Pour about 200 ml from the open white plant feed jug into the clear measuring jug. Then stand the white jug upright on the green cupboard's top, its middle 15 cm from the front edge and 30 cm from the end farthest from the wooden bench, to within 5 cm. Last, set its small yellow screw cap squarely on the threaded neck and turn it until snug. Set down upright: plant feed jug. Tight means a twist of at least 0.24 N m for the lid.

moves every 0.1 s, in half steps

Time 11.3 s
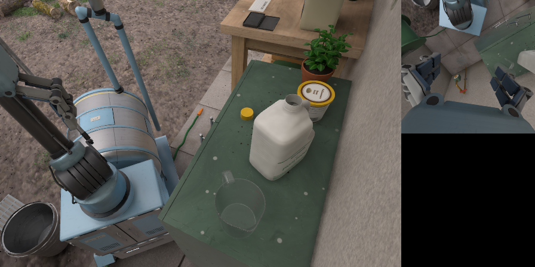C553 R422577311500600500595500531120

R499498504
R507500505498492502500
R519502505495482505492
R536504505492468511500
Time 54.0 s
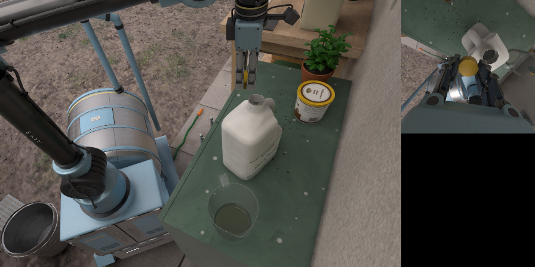C553 R518604369500600501480501402045

R484450433498514500500
R488472446498512500500
R490484460498510500500
R493494479
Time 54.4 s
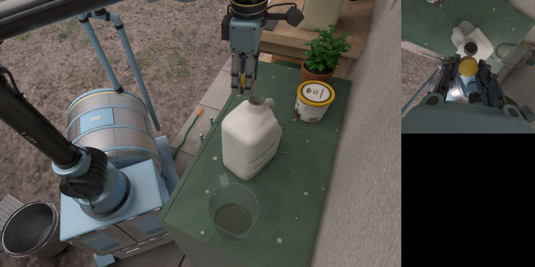C553 R515597357500600500472500404045

hold
hold
hold
R511508506499502496500
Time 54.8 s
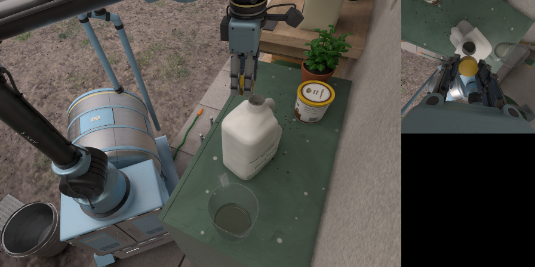C553 R515597357501600500471500404045

R521518507498506490500
R526528504496506485500
R522530499494502483500
R518524499494500483500
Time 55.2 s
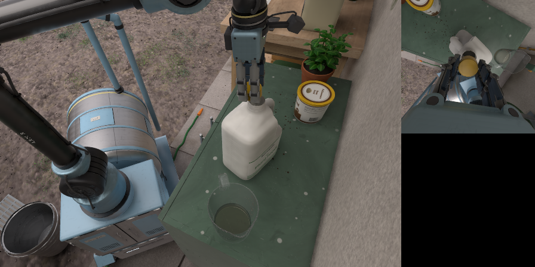C553 R520603356510599496469500405045

R512518500494500483500
R506514501
R502514502
R504510501
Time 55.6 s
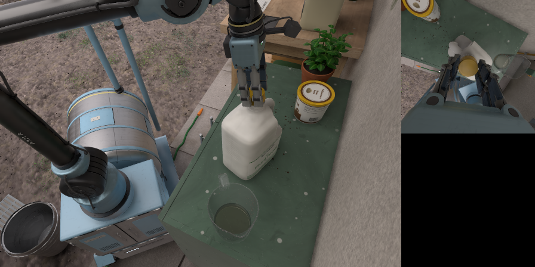C553 R521606356516599495469500405045

R504504501
R506502501
R506502501
R506504501503500508500
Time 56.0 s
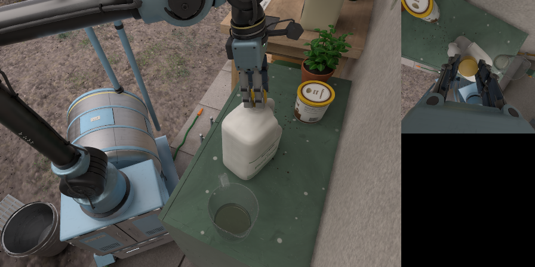C553 R522606356516599495469500405045

R506506501506500517500
R506508501507500523500
R504508501507500523500
R504508501
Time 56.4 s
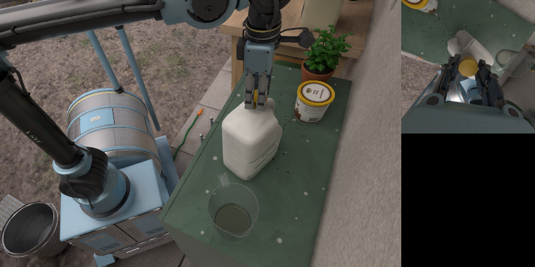C553 R523608355501600500469500405045

R502508502503500507500
R499504504500500502500
hold
hold
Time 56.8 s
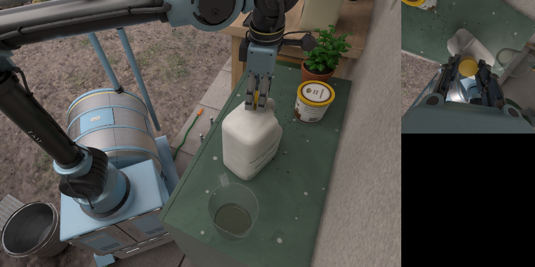C553 R523609355500600500469500405045

hold
R500504502
R500512502
R500516502500512500500
